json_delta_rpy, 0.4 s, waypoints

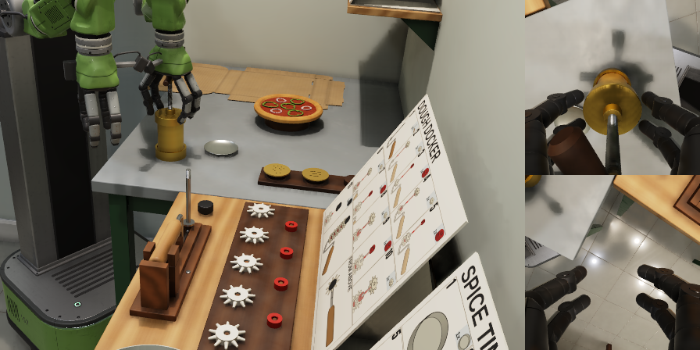R 537 -250 150, 0 0 -100, 92 -38 0, 55, tips 19 -36 147, 18 36 147, -18 36 147, -18 -35 146. L 454 -23 107, -1 0 -100, -96 -28 1, 63, tips 18 39 146, 18 -40 146, -18 -39 146, -18 40 146. Base. Camera 1425 -793 605, -59 66 -46, 72 69 6

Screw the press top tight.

{"right": {"position": {"x": -0.5, "y": 0.0, "z": 0.3}, "index": {"index_x": 0.0, "index_y": -0.4, "index_z": -0.4}, "middle": {"middle_x": 0.0, "middle_y": -0.2, "middle_z": -0.4}, "ring": {"ring_x": 0.0, "ring_y": 0.1, "ring_z": -0.1}}, "left": {"position": {"x": -0.5, "y": 0.6, "z": -6.6}, "rotation": {"roll": -0.2, "pitch": -0.3, "yaw": -0.2}, "grip": 0.30, "thumb": {"thumb_x": 0.1, "thumb_y": -21.5, "thumb_z": -4.1}, "index": {"index_x": 0.0, "index_y": 30.7, "index_z": -7.4}, "middle": {"middle_x": 0.0, "middle_y": 30.7, "middle_z": -7.4}, "ring": {"ring_x": 0.0, "ring_y": -30.8, "ring_z": -6.4}}, "base": {"forward": 0.0, "left": 0.1, "turn_left": 0.0}}
